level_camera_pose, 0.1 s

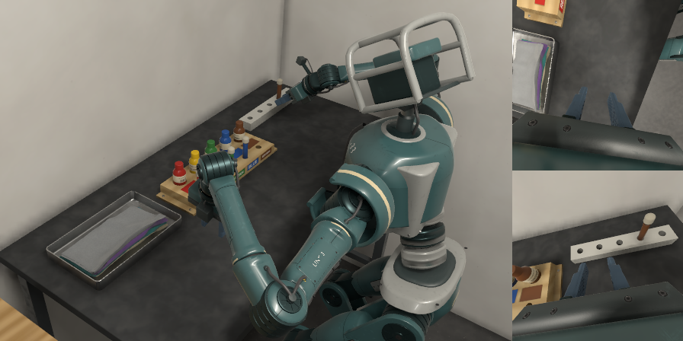R 123 920 1690, -62 65 44, 57 -1 82, 36. L -63 860 975, -4 96 26, 82 18 -54, 38. Base. Camera 1031, 2 58 81, 100 -4 0
R531730672438565544557499582036 L484715494496596526582518446038 B500500500

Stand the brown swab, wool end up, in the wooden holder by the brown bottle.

R534730684438565544557499582036
